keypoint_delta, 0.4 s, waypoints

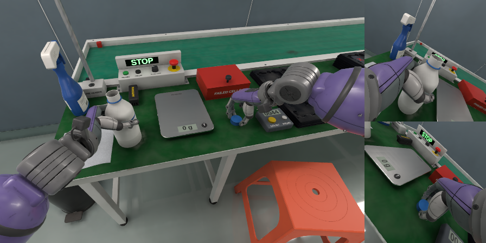R 182 411 402, 0 100 1, -52 0 86, 28, tips 15 26 124, 24 69 125, 6 67 125, -11 43 56. L -152 339 342, 65 47 59, 67 0 -74, 50, tips 17 -13 124, 20 -77 125, 4 -81 125, -13 -83 121. Camera 428, 0 73 69, 100 0 0

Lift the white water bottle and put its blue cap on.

R500485500493499512507500487t502518495i499490497m500492497r500500500 L500488501492500509512500487t502460489i500524494m500514497r501507499
